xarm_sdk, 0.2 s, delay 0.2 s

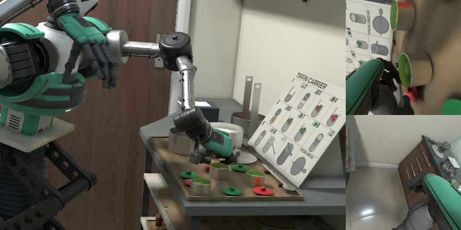R 327 -335 311, -1 0 -100, 98 -18 -1, 96, tips 15 -12 123, 21 106 124, 4 106 125, -13 107 122, -28 104 102. L 536 99 26, -26 63 -73, -93 -37 2, 13, tips 18 -27 107, 18 -67 107, 6 -44 74, -10 -40 66, -21 -39 60. Base. Camera 838 -1458 535, -26 94 -23, 95 29 8
right.set_servo_cartesian([327.1, -334.7, 311.1, -179.3, -0.1, 79.6])
right.set_gripper_position(850)
right.move_thumb(15.0, -12.1, 123.1)
right.move_index(21.1, 105.7, 124.2)
right.move_middle(4.0, 106.3, 125.3)
right.move_ring(-12.5, 106.7, 121.6)
right.move_little(-28.1, 104.4, 102.2)
left.set_servo_cartesian([535.6, 99.1, 26.0, 178.8, 42.7, -69.2])
left.set_gripper_position(117)
left.move_thumb(17.5, -26.8, 106.8)
left.move_index(17.5, -66.5, 107.3)
left.move_middle(6.3, -43.5, 74.3)
left.move_ring(-9.9, -40.0, 66.0)
left.move_little(-21.2, -39.2, 59.7)
base.move(0.0, 0.0, 0.0)

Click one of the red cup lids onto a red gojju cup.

right.set_servo_cartesian([327.0, -334.8, 311.2, -179.3, -0.1, 79.6])
right.move_index(21.1, 105.6, 124.3)
right.move_ring(-12.6, 106.7, 121.6)
left.set_servo_cartesian([535.4, 98.7, 16.3, 178.8, 42.6, -69.2])
left.set_gripper_position(48)
left.move_thumb(17.5, -30.5, 105.5)
left.move_index(17.9, -59.2, 106.8)
left.move_middle(6.3, -43.5, 73.8)
left.move_ring(-9.9, -40.0, 65.6)
left.move_little(-20.6, -38.8, 59.8)
